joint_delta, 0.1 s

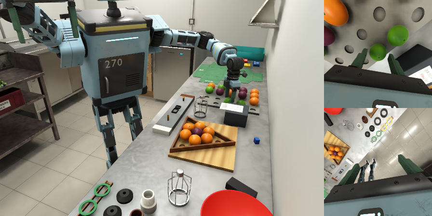R joints -37 147 72 47 111 -112 13, 529 -373 517, 9 0 -100, 0 -100 0, 110. L joints 72 77 -74 92 83 -77 82, 405 523 62, 0 0 -100, 92 -39 0, 60. Torso joints 503. Base. Camera 1134 -448 608, -73 49 -47, 56 83 0

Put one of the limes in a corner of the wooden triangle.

R500499500501500500500500 L483491494490493523505497 B500500500
